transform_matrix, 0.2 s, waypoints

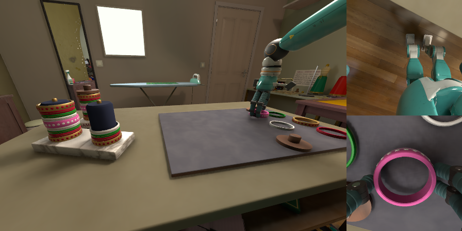R 368 -630 36, 2 0 -100, -7 100 0, 64, tips 0 -41 146, 12 40 147, -12 40 147. L 328 179 304, 0 0 -100, 0 -100 0, 126, tips 0 75 145, 12 -74 147, -12 -74 147. Base. Head -34 20. Camera 181 -52 191, 78 -53 -34, -56 -83 0
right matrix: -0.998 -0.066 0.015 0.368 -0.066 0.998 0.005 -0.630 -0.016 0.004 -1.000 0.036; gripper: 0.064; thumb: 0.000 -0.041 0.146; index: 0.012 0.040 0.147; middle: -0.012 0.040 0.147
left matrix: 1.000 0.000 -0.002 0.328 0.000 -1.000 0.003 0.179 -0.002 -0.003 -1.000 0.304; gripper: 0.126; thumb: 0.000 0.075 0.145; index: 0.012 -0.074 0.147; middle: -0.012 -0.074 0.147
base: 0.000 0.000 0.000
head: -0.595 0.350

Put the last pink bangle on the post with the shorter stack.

right matrix: -0.997 -0.074 0.015 0.375 -0.074 0.997 0.005 -0.596 -0.016 0.004 -1.000 0.058; gripper: 0.049; thumb: 0.000 -0.036 0.145; index: 0.012 0.038 0.147; middle: -0.012 0.037 0.147
left matrix: 1.000 0.000 -0.002 0.328 0.000 -1.000 0.002 0.179 -0.002 -0.002 -1.000 0.304
head: -0.592 0.349
